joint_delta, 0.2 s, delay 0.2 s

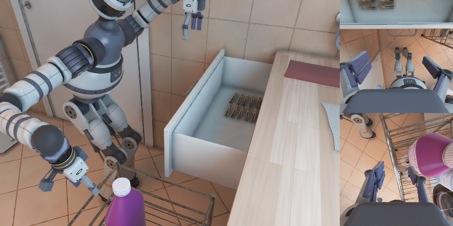R joints 155 97 59 83 -78 -99 -86, 312 -533 115, 4 29 -96, 97 -23 -3, 60. L joints 159 24 82 82 -51 -106 60, 393 102 368, 0 0 -100, 0 -100 0, 120. Torso joints 366. Camera 742 -917 739, -32 75 -58, 92 40 0

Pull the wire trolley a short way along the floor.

R438585500523469632304500 L501499500498500498500500
